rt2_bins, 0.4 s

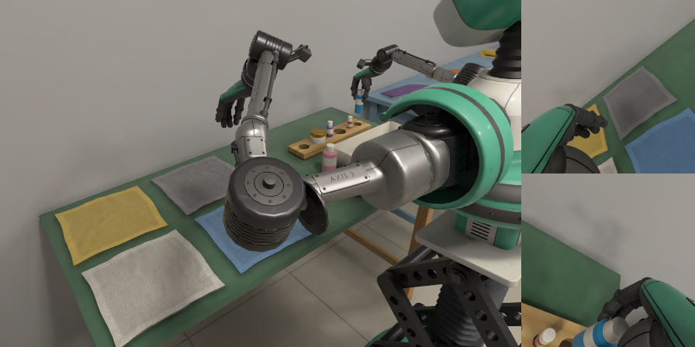R 688 -449 142, 1 0 -100, 98 -21 1, 24, tips 15 25 124, 23 66 125, 7 64 125, -10 43 56, -22 42 51. L 428 289 331, 0 0 -100, -100 0 0, 96, tips 15 12 123, 21 -106 124, 4 -106 125, -13 -107 122, -28 -104 102. Base. Camera -214 737 694, 68 -51 -53, -62 -79 -4

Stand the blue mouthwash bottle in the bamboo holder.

0 128 128 99 128 128 128 230 128 128 128 128 128 128 128 128 128 128 128 128 128 128 128 128 128 128 128 128 128 0 128 128 128 128 128 128 128 128 128 128 128 128 128 128 128 128 128 128
